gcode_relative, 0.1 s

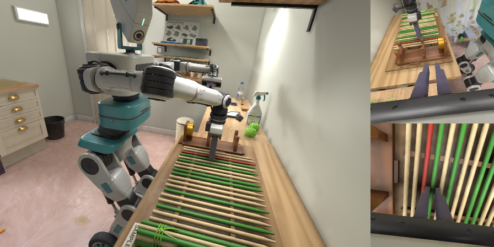R 511 -125 47, 0 0 -100, -2 -100 0, 14. L 441 282 217, -2 -82 -58, -100 2 0, 16. Base. Camera 495 -810 467, -16 91 -38, 98 20 8

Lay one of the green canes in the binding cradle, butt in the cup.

T1 G91 G1 X0.5 Y0.0 Z-2.7
